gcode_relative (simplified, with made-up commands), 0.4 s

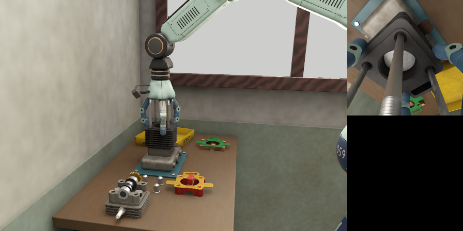R 585 -179 130, -1 0 -100, 16 -99 0, 86, tips 0 -60 146, 40 23 146, -41 22 146. Base. Camera 520 792 411, 2 -97 -25, -100 -3 1

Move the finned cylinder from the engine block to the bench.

G91 G1 X-0.1 Y0.1 Z9.1 A0.0 B-0.3 C0.2 S71.2
M100 (middle) -0.1 0.0 -1.0
